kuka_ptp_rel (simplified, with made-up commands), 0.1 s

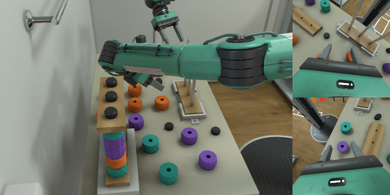R joints 79 51 -89 80 -51 89 -101, 574 -269 69, -43 57 -70, 80 60 -1, 64. L joints 88 14 -106 49 141 -93 66, 658 52 68, -57 -42 -71, -59 80 0, 64. Torso joints 527. Base. Camera 645 881 616, 4 -80 -59, -100 -4 -2

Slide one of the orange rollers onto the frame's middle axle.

R: PTP_REL {A1 0.02, A2 -0.01, A3 0.03, A4 -0.18, A5 0.02, A6 0.14, A7 -0.11}
L: PTP_REL {A1 -0.03, A2 -0.01, A3 -0.11, A4 -0.74, A5 -1.27, A6 -2.89, A7 -3.40}
